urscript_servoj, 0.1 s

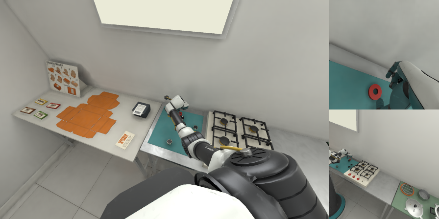R joints 28 11 55 -23 -64 63, 551 -420 54, 0 0 -100, 51 -86 0, 35, tips 15 13 111, 15 81 112, 6 43 74, -10 40 66, -22 39 59. Torso joints 460. Base. Head -26 49. Camera 62 -38 760, 59 -28 -75, -44 -90 0
servoj([0.4971, 0.1923, 0.9528, -0.4021, -1.1097, 1.0963])
rq_move(163)
set_thumb([0.015, 0.013, 0.111])
set_index([0.015, 0.081, 0.112])
set_middle([0.006, 0.043, 0.074])
set_ring([-0.010, 0.040, 0.066])
set_little([-0.022, 0.039, 0.059])
set_torso([0.460])
set_base([0.000, 0.000, 0.0000])
set_head([-0.4506, 0.8511])

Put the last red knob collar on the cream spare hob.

servoj([0.4912, 0.1945, 0.9652, -0.3984, -1.1158, 1.0931])
rq_move(162)
set_thumb([0.015, 0.012, 0.111])
set_index([0.015, 0.082, 0.112])
set_base([0.000, 0.000, 0.0001])
